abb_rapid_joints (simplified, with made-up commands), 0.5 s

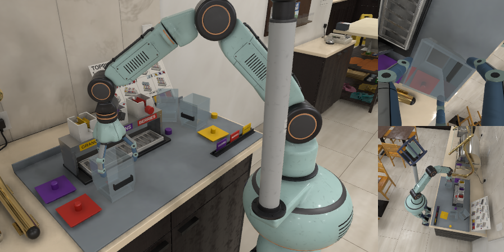R joints -46 33 91 -5 53 -131, 374 393 136, 0 0 -100, -100 -1 0, 114, tips 0 -67 148, 56 31 147, -55 30 147. Torso joints 310. Base. Camera -339 790 698, 61 -63 -49, -72 -70 1
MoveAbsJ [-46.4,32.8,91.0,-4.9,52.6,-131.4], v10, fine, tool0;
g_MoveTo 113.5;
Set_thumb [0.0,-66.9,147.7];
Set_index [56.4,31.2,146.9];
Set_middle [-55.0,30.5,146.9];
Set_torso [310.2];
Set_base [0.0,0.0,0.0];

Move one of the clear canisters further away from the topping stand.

MoveAbsJ [-46.9,30.8,91.2,-4.8,54.5,-131.1], v20, fine, tool0;
g_MoveTo 96.9;
Set_thumb [0.0,-51.9,148.7];
Set_index [32.4,18.9,146.9];
Set_middle [-31.1,18.1,146.4];
Set_base [0.0,0.1,0.0];
